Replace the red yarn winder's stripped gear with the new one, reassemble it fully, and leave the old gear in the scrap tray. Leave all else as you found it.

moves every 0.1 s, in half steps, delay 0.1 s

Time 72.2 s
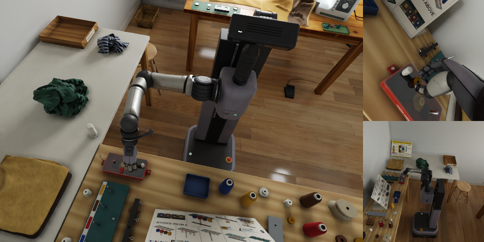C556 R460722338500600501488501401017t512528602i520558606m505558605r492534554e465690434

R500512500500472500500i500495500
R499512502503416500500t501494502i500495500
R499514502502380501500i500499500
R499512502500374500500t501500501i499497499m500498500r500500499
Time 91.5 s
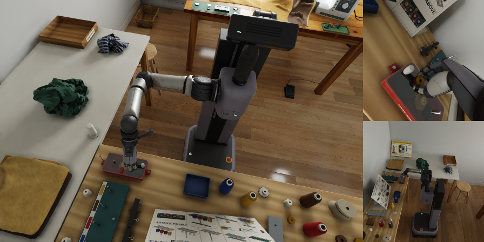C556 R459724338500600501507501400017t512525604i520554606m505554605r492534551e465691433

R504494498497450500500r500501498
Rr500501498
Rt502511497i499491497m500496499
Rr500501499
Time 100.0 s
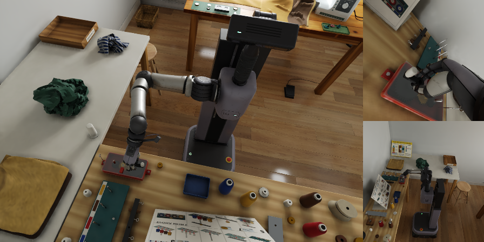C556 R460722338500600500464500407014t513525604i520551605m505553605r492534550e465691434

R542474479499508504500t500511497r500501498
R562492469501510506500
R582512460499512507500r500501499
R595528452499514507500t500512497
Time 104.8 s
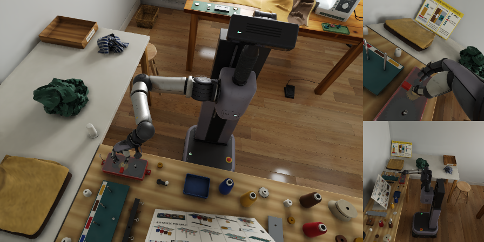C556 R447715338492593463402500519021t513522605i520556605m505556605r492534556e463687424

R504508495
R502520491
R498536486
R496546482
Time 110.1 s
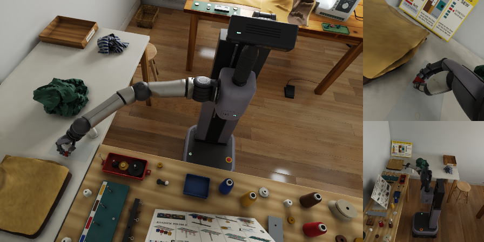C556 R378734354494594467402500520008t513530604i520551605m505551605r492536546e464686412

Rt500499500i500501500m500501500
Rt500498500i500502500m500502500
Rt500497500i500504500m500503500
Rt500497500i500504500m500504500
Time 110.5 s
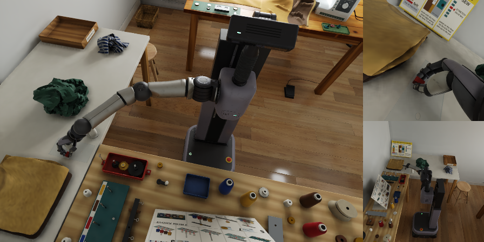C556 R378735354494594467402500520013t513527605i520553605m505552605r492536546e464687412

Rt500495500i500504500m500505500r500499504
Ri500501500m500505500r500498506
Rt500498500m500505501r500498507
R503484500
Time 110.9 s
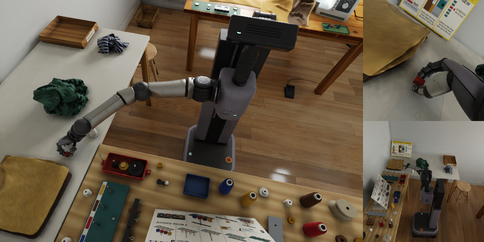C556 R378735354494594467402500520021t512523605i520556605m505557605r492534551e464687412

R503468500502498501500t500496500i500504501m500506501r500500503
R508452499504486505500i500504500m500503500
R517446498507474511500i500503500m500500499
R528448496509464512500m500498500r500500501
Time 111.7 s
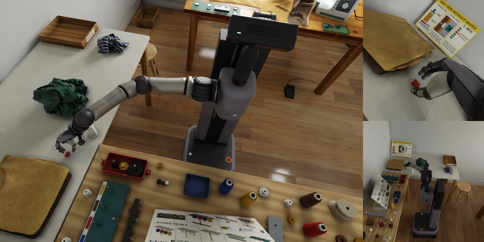C556 R385723353493596472401491491028t512519605i520560605m505560606r492534556e463687422

R555468492511458511500e503506542
R556470490513458513500e505506536
R556472490513458513500e504506534
R556474490510458513500
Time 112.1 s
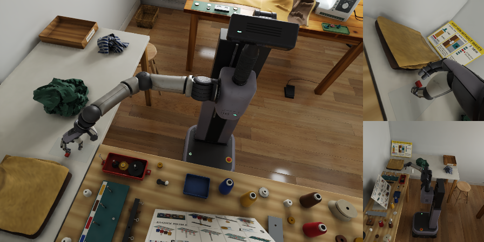C556 R394717352492597477407485466028t512519605i520560605m505560606r492534556e464688429

R556474490510458513500
R557476491510458513500
R559476490510458513500
R559478490511458511500
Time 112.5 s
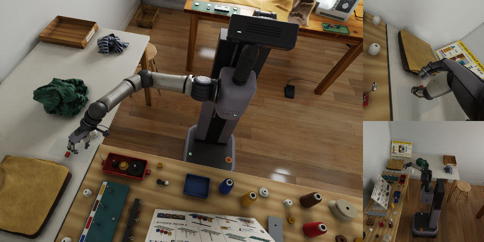C556 R403713350490598481420481443028t512519605i520560605m505560606r492534556e465690434

R559478490511458511500
R557478491511458511500
R559478490510458513500
R559480490510458513500
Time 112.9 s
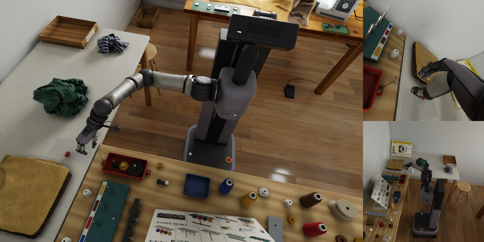C556 R413709349487598485439480423028t512519605i520560605m505560606r492534556e466691437

R559480490510458513500
R559480490511458511500
R560480491511458511500
R560482491513458513500
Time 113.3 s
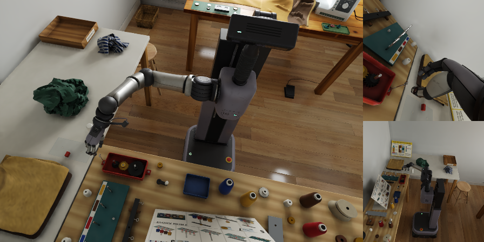C556 R423706347483598487462482409028t512519605i520560605m505560606r492534556e466691439

R560484491512458514500
R560486491510458513500
R561486489510458513500
R561488489511458511500
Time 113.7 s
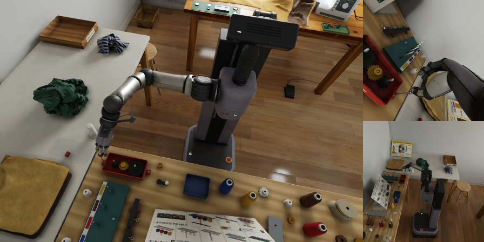C556 R433704346478597489487486402028t512519605i520560605m505560606r492534556e466691439

R561492489510458513500
R561498489511458511500
R560504491510458513500
R552518492511460511500
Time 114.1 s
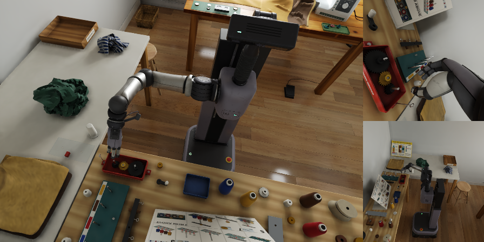C556 R443703344473596489513493401028t512519605i520560605m505560606r492534556e466691437

R540532493510462513500
R525548497508474509500
R514558498
R504558501502496501500
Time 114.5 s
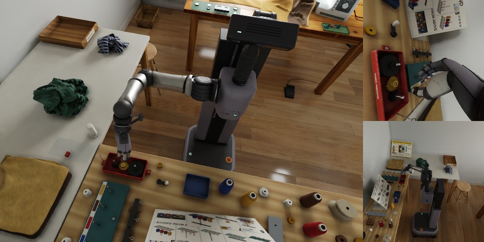C556 R449709343469594489533500406028t512519605i520560605m505560606r492534556e466691437

R503554500
R501542498
R501532498
hold
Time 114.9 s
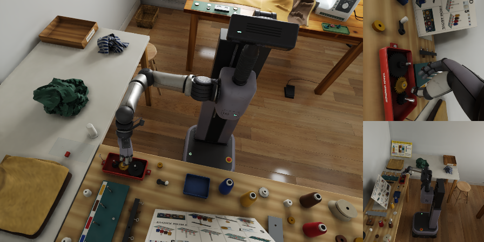C556 R450718343469594489534500406028t512519605i520560605m505560606r492534556e466692439

R502508501
hold
hold
hold
R498510499
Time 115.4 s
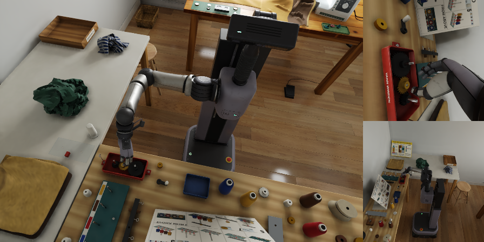C556 R450719343469594489534500406028t512519605i520560605m505560606r492534556e466692440

R494522498
R489538494
R485546493
R486548492
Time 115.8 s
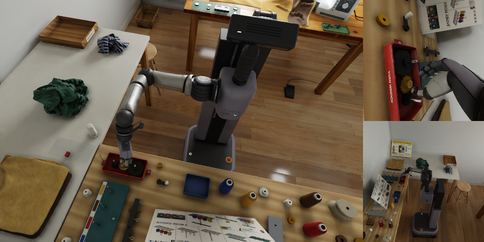C556 R448724342469594489534500406028t512519605i520560605m505560606r492534556e466692440

R488546493
R491536495
R494524498t500505500i500496500m500495500
R498510499498500499500t500506500
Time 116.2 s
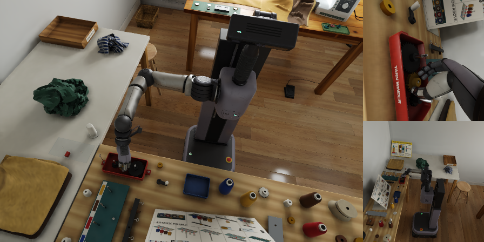C556 R446731341469594489534500406028t512519605i520560605m505560606r492534556e466692439

Rt500506500i500495500m500494500
Rt500505500i500501500m500494500
Rt500505500m500494500
Rt500501500i500499500m500498500
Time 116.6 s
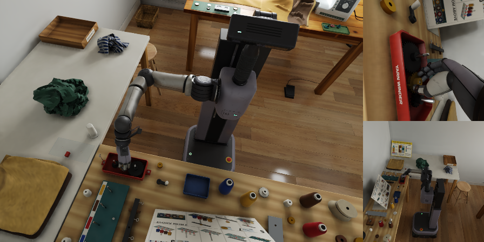C556 R446732341470595488534499406018t512525605i520558606m505553606r492534556e466692439

Rt501505498i499495499m500497498r500500499
Rt501510497i499492499m500495497r500500497
Rt501515495i499490498m500492496
Rt501514496m500493497
Rr500500498
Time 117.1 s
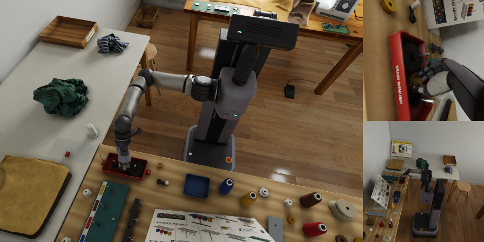C556 R446732341470595488534499406016t513526604i520558606m505552605r492534553e466692439

R500502500t501513496i499490497r500500498
R500500500r500500498
R500490500
R502478501r500500498
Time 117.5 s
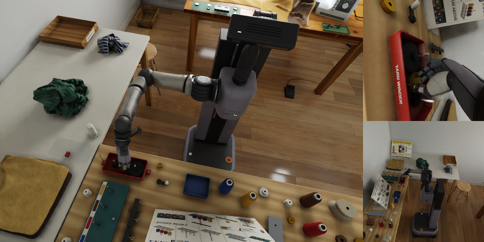C556 R446732341470595488534499406016t513526604i521558606m506552605r492534551e466692439

R502464501
R503452500t501511497i499498500m499492497r500501498
R501446498r500501498
R504446498i499497500
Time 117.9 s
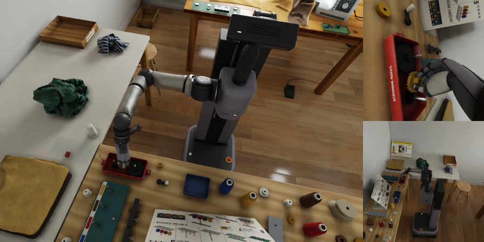C556 R446726341470595488534499406013t513528604i520553605m505552606r492534549e466692439

R516444495i500496499r500501499
R535446491t499511496
R563454483r500501499
R591464477t499512496
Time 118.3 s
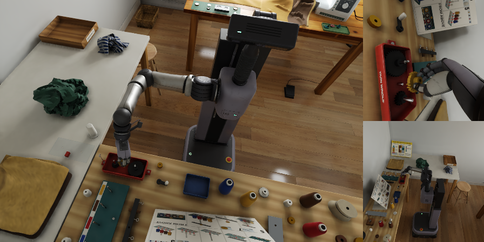C556 R449717340470595488534499406012t513528604i520553605m505552606r492535547e466691438

R614478470
R628488468i499496499m500492496
R634498467
R637504467
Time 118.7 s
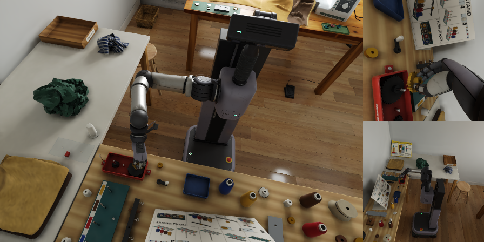C556 R468713335469594488534499406012t513528604i520553605m505552605r492536547e465690434

R637508467
R635510466
R635512466
R635512466
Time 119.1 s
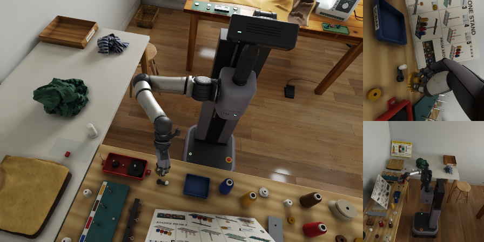C556 R491715329469594488534500406012t513528604i520553605m505552605r492536547e463686424

R637512467e512468393
R633514469e522472386
R622514470501500498500e530476389
R606514474e533480402
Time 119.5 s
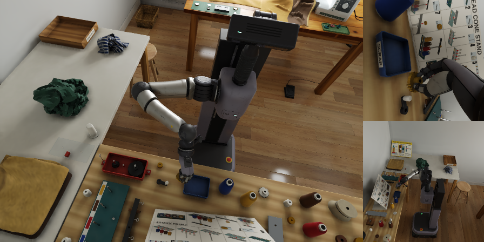C556 R514717324469594489534500406012t513528604i520553605m505552605r492536547e465680405

R581514480
R558514487
R533510493
hold
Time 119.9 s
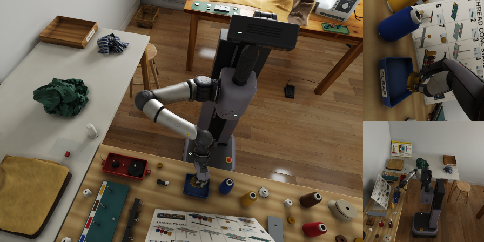C556 R528720320470595489534500406012t513528604i520553605m505552605r492536547e470677390

Rt498512496m500492497
R502498501
hold
hold
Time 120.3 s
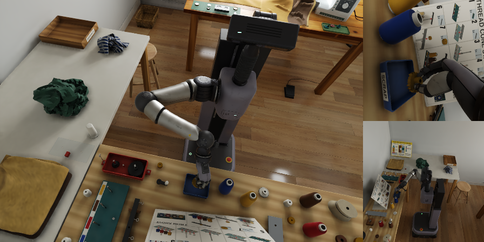C556 R529720320470595489534500406012t512528604i520553605m505552606r492536547e471677389

hold
R503508502
R502518504
R502526507
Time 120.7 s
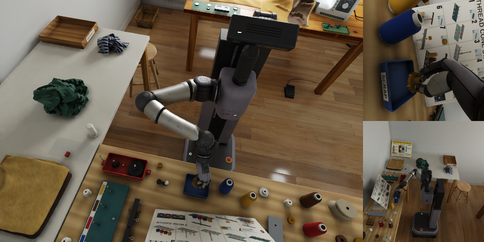C556 R529721320470595489534500406012t511528604i520553605m505552606r492536547e471677389

R502528507t501511496
R502534504
R502538501
R502538501
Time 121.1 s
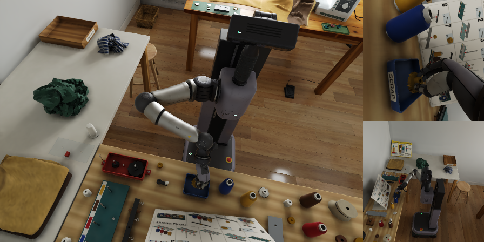C556 R529726321470595489534500406012t512528604i520553605m505552606r492536547e471678389

R502532501
R502524501
R503516500
R503510500
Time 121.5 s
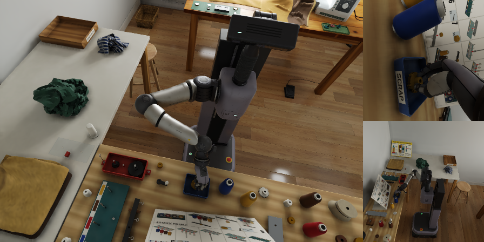C556 R529732321470595489534500406012t512528604i520553605m505552606r492536547e471680388

R503506500t501509498m500493497
Rt500503499i500499499m500498499
Rt500499500i500501500m500501500
Rt500498500i500503500m500502500
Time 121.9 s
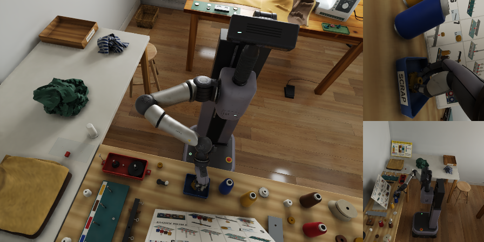C556 R529733321470595489534500406013t512527604i520553605m505553606r492536547e471681388

Rt500497500i500504501m500503500
Rt500496500i500504500m500504500
Rt500495500i500504500m500506500r500499504
Rt501496500r500498505
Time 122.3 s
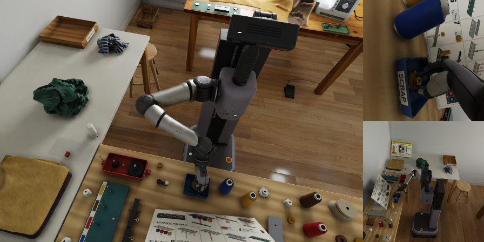C556 R529733321470595489534500406021t512523604i520557605m505557606r492536547e471681388

Rt501497500r500498506
R502498501r500499505
R502486501i500501500
R502472501r500500502
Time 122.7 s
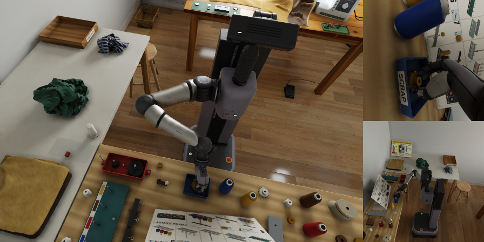C556 R529733321470595489534500406028t513520604i520559605m505560606r492533554e471681388

R502458501
R502450501r500500501e498488506
R502444501
R503440500
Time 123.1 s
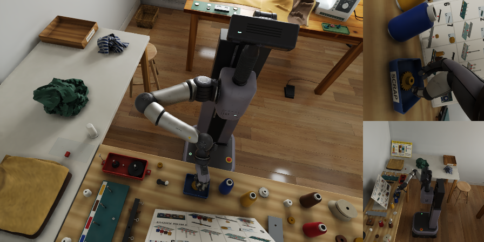C556 R529726321470595489534500406028t513519604i520560605m505560606r492534555e471679389

R503438500
R504434501
R517432501
R534432501499498502500
